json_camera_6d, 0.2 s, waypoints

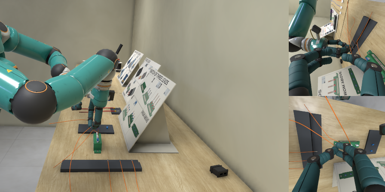R -169 97 963, -23 87 45, -27 -50 83, 0, tips 0 -5 145, 12 5 146, -12 3 145. L -221 15 999, 53 47 -71, -23 88 42, 20, tips 0 19 130, 12 -18 131, -12 -18 131. Base. Camera 435, 9 -97 -22
{"right": {"position": [-0.169, 0.097, 0.963], "rotation": [-0.935, -0.070, -0.347, -0.269, -0.496, 0.826], "gripper": 0.000, "thumb": [0.000, -0.005, 0.145], "index": [0.012, 0.005, 0.146], "middle": [-0.012, 0.003, 0.145]}, "left": {"position": [-0.221, 0.015, 0.999], "rotation": [-0.819, 0.063, -0.570, -0.225, 0.879, 0.421], "gripper": 0.020, "thumb": [0.000, 0.019, 0.130], "index": [0.012, -0.018, 0.131], "middle": [-0.012, -0.018, 0.131]}, "base": [0.000, 0.000, 0.000]}

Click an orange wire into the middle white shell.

{"right": {"position": [-0.176, 0.067, 0.980], "rotation": [-0.955, -0.258, -0.147, 0.023, -0.557, 0.830], "gripper": 0.000, "thumb": [0.000, 0.001, 0.142], "index": [0.012, -0.001, 0.144], "middle": [-0.012, 0.000, 0.143]}, "left": {"position": [-0.221, 0.015, 0.999], "rotation": [-0.819, 0.062, -0.570, -0.226, 0.879, 0.421], "gripper": 0.021, "thumb": [0.000, 0.019, 0.130], "index": [0.012, -0.018, 0.131], "middle": [-0.012, -0.018, 0.131]}, "base": [0.000, 0.000, 0.000]}
